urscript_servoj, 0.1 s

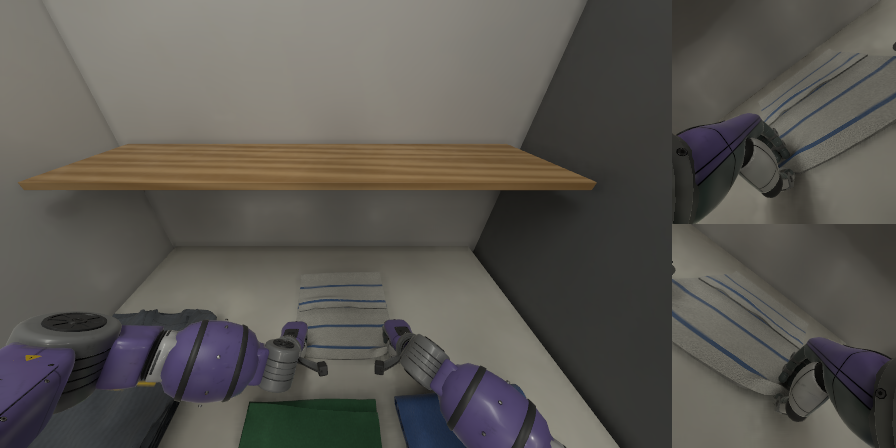R joints 17 32 -41 101 0 -57 50, 414 -150 815, 7 0 -100, 100 2 7, 20, tips 16 34 121, 21 68 124, 4 71 124, -13 71 122. L joints 65 34 -109 100 6 -64 105, 408 95 816, 7 0 -100, -100 -2 -7, 20, tips 16 -34 121, 21 -67 124, 4 -71 124, -13 -71 122. Torso joints 539. Base. Head 0 34. Camera 93 0 1452, 83 0 -56, 0 -100 0
servoj([0.2911, 0.5640, -0.7241, 1.7689, 0.0008, -0.9904, 0.8673]) # right
rq_move(202) # right
set_thumb([0.016, 0.034, 0.121]) # right
set_index([0.021, 0.068, 0.124]) # right
set_middle([0.004, 0.071, 0.124]) # right
set_ring([-0.013, 0.071, 0.122]) # right
servoj([1.1301, 0.5962, -1.9109, 1.7538, 0.1006, -1.1227, 1.8256]) # left
rq_move(202) # left
set_thumb([0.016, -0.034, 0.121]) # left
set_index([0.021, -0.067, 0.124]) # left
set_middle([0.004, -0.071, 0.124]) # left
set_ring([-0.013, -0.071, 0.122]) # left
set_torso([0.539])
set_base([0.000, 0.000, 0.0000])
set_head([-0.0014, 0.5987])

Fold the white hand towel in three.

servoj([0.2783, 0.5689, -0.7218, 1.7780, -0.0073, -0.9879, 0.8734]) # right
rq_move(255) # right
set_thumb([0.017, 0.048, 0.117]) # right
set_index([0.021, 0.057, 0.122]) # right
set_middle([0.004, 0.064, 0.123]) # right
set_ring([-0.013, 0.067, 0.122]) # right
servoj([1.1235, 0.6012, -1.9123, 1.7630, 0.0912, -1.1294, 1.8300]) # left
rq_move(255) # left
set_thumb([0.018, -0.048, 0.117]) # left
set_index([0.020, -0.057, 0.122]) # left
set_middle([0.004, -0.064, 0.123]) # left
set_ring([-0.013, -0.067, 0.122]) # left
set_base([0.000, 0.000, -0.0001])
set_head([-0.0031, 0.5983])
